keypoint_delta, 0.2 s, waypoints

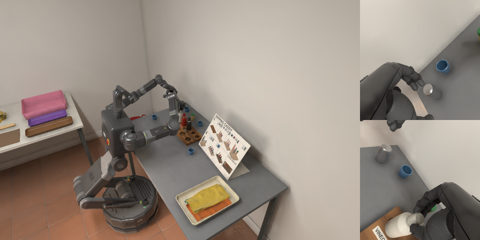R -29 1143 1748, 4 100 0, 58 -2 82, 15, tips 15 32 124, 22 63 125, 6 62 125, -10 43 56, -22 42 51. L -108 1113 1951, 1 100 0, -94 1 -34, 53, tips 15 -13 124, 24 -81 125, 6 -81 125, -10 -40 66, -21 -39 60. Base. Camera 1281, -1 58 81, 100 2 0

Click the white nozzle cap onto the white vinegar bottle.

R500501500498500496503500503t500500500i499501500m500502500r500500500l501499500 L500500500496501499505501502t500500500i500501500m500500500r500500500l500500500 B500500500
